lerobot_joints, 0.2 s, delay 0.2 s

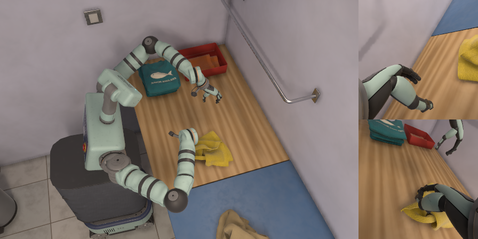R joints 106 76 -73 125 121 -75 58, 447 -114 908, -32 -1 -95, 72 65 -25, 0, tips 27 66 79, 24 92 102, 5 34 54. L joints 128 58 -96 93 107 -69 71, 632 90 961, -3 2 -100, -96 27 3, 53, tips 12 -5 105, 18 -70 105, 4 -71 106. Torso joints 119. Base. Camera 249 -884 2265, 12 56 -82, 98 -22 0
{"right_j1.pos": 105.7, "right_j2.pos": 76.1, "right_j3.pos": -72.5, "right_j4.pos": 125.1, "right_j5.pos": 121.0, "right_j6.pos": -74.8, "right_j7.pos": 58.1, "right_grip.pos": 0, "right_thumb_x.pos": 27.2, "right_thumb_y.pos": 65.8, "right_thumb_z.pos": 79.4, "right_index_x.pos": 24.5, "right_index_y.pos": 92.2, "right_index_z.pos": 102.0, "right_middle_x.pos": 4.7, "right_middle_y.pos": 34.0, "right_middle_z.pos": 54.0, "left_j1.pos": 128.1, "left_j2.pos": 57.9, "left_j3.pos": -96.1, "left_j4.pos": 93.5, "left_j5.pos": 106.6, "left_j6.pos": -69.0, "left_j7.pos": 70.8, "left_grip.pos": 66, "left_thumb_x.pos": 12.4, "left_thumb_y.pos": -5.4, "left_thumb_z.pos": 104.8, "left_index_x.pos": 17.7, "left_index_y.pos": -70.3, "left_index_z.pos": 105.4, "left_middle_x.pos": 3.7, "left_middle_y.pos": -71.4, "left_middle_z.pos": 105.7, "t1.pos": 119.1, "forward.pos": 0.0, "left.pos": 0.0, "turn_left.pos": 0.0}

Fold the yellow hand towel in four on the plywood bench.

{"right_j1.pos": 106.1, "right_j2.pos": 80.4, "right_j3.pos": -71.7, "right_j4.pos": 119.4, "right_j5.pos": 119.6, "right_j6.pos": -76.3, "right_j7.pos": 56.6, "right_grip.pos": 0, "right_thumb_x.pos": 27.2, "right_thumb_y.pos": 65.7, "right_thumb_z.pos": 79.4, "right_index_x.pos": 24.4, "right_index_y.pos": 92.6, "right_index_z.pos": 101.4, "right_middle_x.pos": 4.7, "right_middle_y.pos": 33.1, "right_middle_z.pos": 53.9, "left_j1.pos": 130.0, "left_j2.pos": 57.6, "left_j3.pos": -95.7, "left_j4.pos": 102.1, "left_j5.pos": 105.6, "left_j6.pos": -69.4, "left_j7.pos": 77.0, "left_grip.pos": 61, "left_thumb_x.pos": 12.4, "left_thumb_y.pos": -7.9, "left_thumb_z.pos": 104.8, "left_index_x.pos": 17.7, "left_index_y.pos": -70.7, "left_index_z.pos": 105.3, "left_middle_x.pos": 3.7, "left_middle_y.pos": -69.3, "left_middle_z.pos": 105.5, "t1.pos": 119.1, "forward.pos": 0.0, "left.pos": -0.2, "turn_left.pos": 0.0}
